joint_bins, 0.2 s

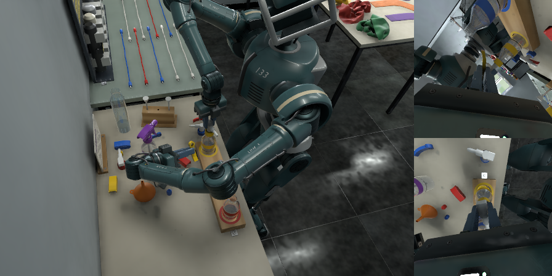R joints 122 6 -118 127 -76 53 5, 262 -6 187, 1 0 -100, -97 -24 -1, 20. L joints 76 23 -100 62 -29 115 -89, 363 105 191, -94 -28 -21, 35 -80 -49, 6. Torso joints 401. Base. Camera 522 753 1087, -20 -60 -78, -96 27 4

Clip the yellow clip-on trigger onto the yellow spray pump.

128 128 128 128 128 128 128 1 121 131 119 147 145 123 80 0 127 128 128 128
